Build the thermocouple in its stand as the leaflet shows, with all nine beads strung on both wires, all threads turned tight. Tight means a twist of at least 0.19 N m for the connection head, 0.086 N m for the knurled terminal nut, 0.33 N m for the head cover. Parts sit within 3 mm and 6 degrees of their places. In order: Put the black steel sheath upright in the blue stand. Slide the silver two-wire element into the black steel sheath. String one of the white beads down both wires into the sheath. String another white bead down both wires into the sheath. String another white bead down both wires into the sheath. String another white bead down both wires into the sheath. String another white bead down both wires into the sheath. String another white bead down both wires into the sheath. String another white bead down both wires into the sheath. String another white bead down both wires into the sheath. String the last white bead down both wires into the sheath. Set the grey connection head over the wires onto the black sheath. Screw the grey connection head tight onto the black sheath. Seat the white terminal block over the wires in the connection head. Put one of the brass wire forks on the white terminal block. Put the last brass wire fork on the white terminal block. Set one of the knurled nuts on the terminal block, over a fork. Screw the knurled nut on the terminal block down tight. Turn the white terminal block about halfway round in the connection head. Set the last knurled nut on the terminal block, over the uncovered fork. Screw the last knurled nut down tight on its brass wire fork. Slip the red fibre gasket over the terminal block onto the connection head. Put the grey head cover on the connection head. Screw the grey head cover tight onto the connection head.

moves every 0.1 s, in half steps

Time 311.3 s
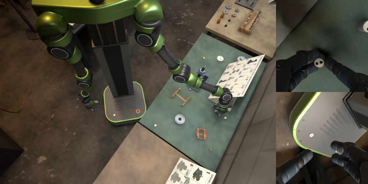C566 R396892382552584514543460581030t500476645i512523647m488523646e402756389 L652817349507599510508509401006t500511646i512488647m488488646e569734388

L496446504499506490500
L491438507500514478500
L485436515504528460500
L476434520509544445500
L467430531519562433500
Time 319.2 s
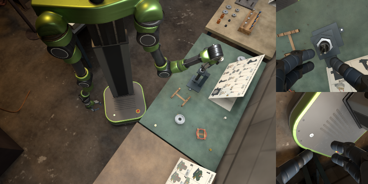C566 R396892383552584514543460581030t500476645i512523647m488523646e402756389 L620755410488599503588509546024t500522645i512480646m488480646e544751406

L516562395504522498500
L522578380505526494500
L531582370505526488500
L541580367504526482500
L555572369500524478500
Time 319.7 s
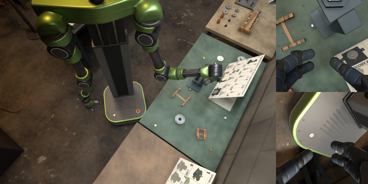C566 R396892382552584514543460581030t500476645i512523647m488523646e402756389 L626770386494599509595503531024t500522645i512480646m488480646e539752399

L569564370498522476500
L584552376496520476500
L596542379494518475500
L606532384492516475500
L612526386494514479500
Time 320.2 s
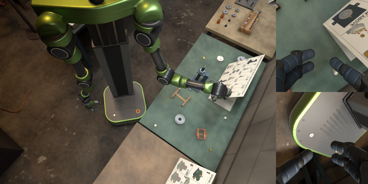C566 R396892382552584514543460581030t500476645i512523647m488523646e402756389 L644781360510599507598488517024t500522645i512480646m488480646e546748391

L611520394495514485500
L606518400499512494500
L590514418502510502500
L573510435505506509500
L553504455507504513500
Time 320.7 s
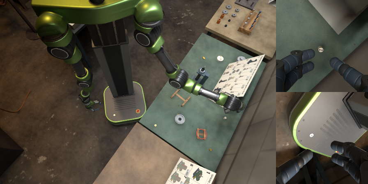C566 R396892382552584514543460581030t500476645i512523647m488523646e402756389 L663786341514599507598485510024t500522645i512480646m488480646e565734378

L535500471507502515500
L517496486
hold
hold
hold
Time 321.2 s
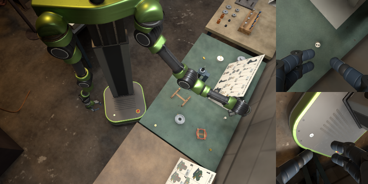C566 R396892382552584514543460581030t500476645i512523647m488523646e402756389 L669787336507599510599492508024t500522645i512480646m488480646e573724372

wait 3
R500504500e500504500 L498502502
R500516500e500516500 L498512502e502514500
R498534502e500532500 L498530502e502530500
R498552502e486546501 L498548502e502544498
R498566502e454552502 L498562502e502550498
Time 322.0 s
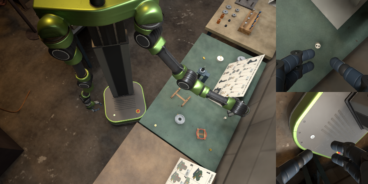C566 R396896382552584514543460581030t500476645i512523647m488523646e401761389 L669791336507599510599492508024t500522645i512480646m488480646e573728372

R498566500e456552500 L498562502e502552498
R498560500e470552501 L498558502e502552498
R498554500e494552499 L498550502e500552500
R498552502e504554500 L498548502e500552500
R500550502e518554500 L498546502e500552500
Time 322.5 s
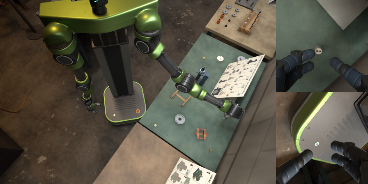C566 R396909382552584514543460581030t500476645i512523647m488523646e395772389 L669804336507599510599492508024t500522645i512480646m488480646e574739372

R500542502e548556499 L498538500e500554500
R500526500e548540499 L498524500e500538500
Re534522499
hold
hold
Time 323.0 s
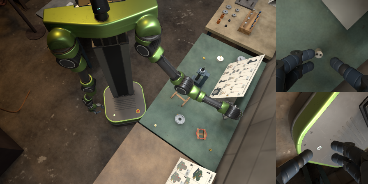C566 R396914382552584514543460581030t500476645i512523647m488523646e402779389 L669809336507599510599492508024t500522645i512480646m488480646e573746372

hold
L498498502
hold
L498502502500502500500
L498512502
L496524504
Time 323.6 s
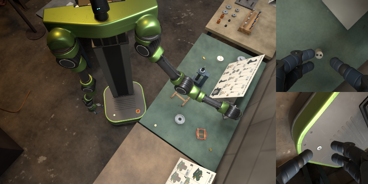C566 R396914382552584514543460581030t500476645i512523647m488523646e402779389 L669810336507599510599492507024t500522645i512480646m488480646e573746372

L498532504
L498536502
L498532502
L498524502
L498514502
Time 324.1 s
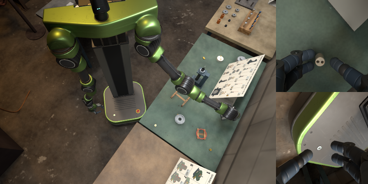C566 R396914382552584514543460581030t500476645i512523647m488523646e402779389 L669816336507599510599492507024t500522645i512480646m488480646e574745372

hold
hold
Lt500496500i500504500m500505500
hold
Li500504500
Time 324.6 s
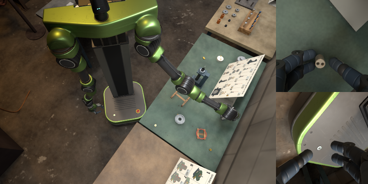C566 R396914382552584514543460581030t500476645i512523647m488523646e402779389 L669818336507599510599492507019t500519645i512482646m488483647e575744372

Lt500496500i500504500m500505500
Li500504500m500505500
Lt500496500i500504500m500505500
Lt500496500i500504500m500505500
Li500504500m500505500
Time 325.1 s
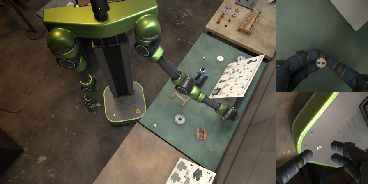C566 R396914382552584514543460581030t500476645i512523647m488523646e402779389 L669818336507599510599492507010t500515645i512487646m488488647e575744372

Lt500501500i500504500m500500499
Lt500499500i500501500m500502499
Lt500496498i500502499m500504498
Li500501499m500503499
hold
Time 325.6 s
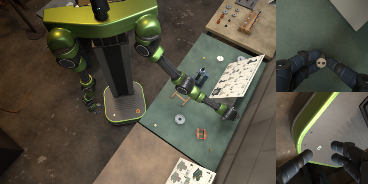C566 R396914382552584514543460581030t500476645i512523647m488523646e402779389 L669818336507599510599492507007t500514645i512489646m488490646e575744372

hold
L498494500i500502499m500503499
R498494502e500492500 L498490500e500492500
R498484502e500484500 L498480502e500482500
R500472500e498470500 L498470502e500470500
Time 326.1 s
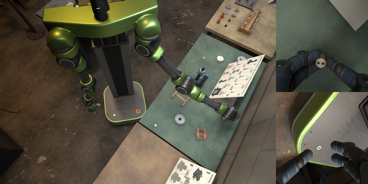C566 R396913383552584514543460581030t500476645i512523647m488523646e402778389 L669817336507599510599492507007t500513645i512489646m488490646e575743372

R500460500e498460500 L498458502e500458500
R500450500e506452501 L498448502e500450500
R498440502e520448500 L498438502e498450500
R500434502e532446499 L498432502e498450502
R500438502e522446500 L498436502e498448500
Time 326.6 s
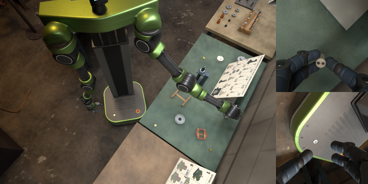C566 R396903382552584514543460581030t500476645i512523647m488523646e405768389 L669806336507599510599492507007t500513645i512489646m488490646e574734372

R500444500e508446501 L498440502e500446500
R498446500e500446500 L498444502e500446498
R498446500e500446500 L496442502e500446498
R498444502e504446500 L496440502e500444498
R500446502e498446500 L498444502e502444498
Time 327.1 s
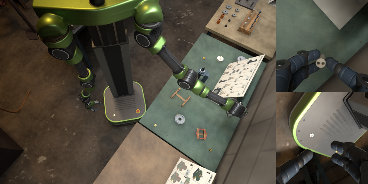C566 R396892382552584514543460581030t500476645i512523647m488523646e406757389 L669796336507599510599492507007t500513645i512489646m488490646e574723372

R498446502e500446500 L498444502e502444498
R498448500e498446500 L498444502e502444498
R498448500e496446500 L498444502e502444498
R498446500e498446500 L498444502e500444498
R498444502e504446500 L498440502e500444498
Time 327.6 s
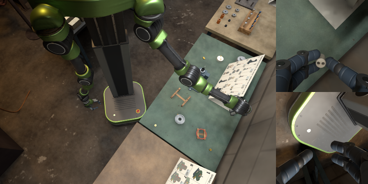C566 R396880382552584514543460581030t500476645i512523647m488523646e406746389 L669783336507599510599492507007t500513645i512489646m488490646e574712372

R500446502e502446500 L498442502e500444498
R500446502e504446500 L498442502e500444498
R498448502e496446500 L498446502e502444498
R498448500e498446500 L498444502e502444498
R498448500e498446500 L498444502e500444498
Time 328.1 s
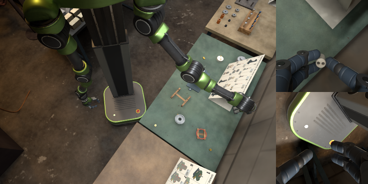C566 R396869382552584514543460581030t500476645i512523647m488523646e406735389 L669772336507599510599492507007t500513645i512489646m488490646e574701372

R500448500e498446500 L498444502e500444498
R500446502e500446500 L498444502e500444498
R498446502e500446500 L496444502e500444498
R498446502e500446500 L496444502e500444498
R498446502e500446500 L496442502e500444498
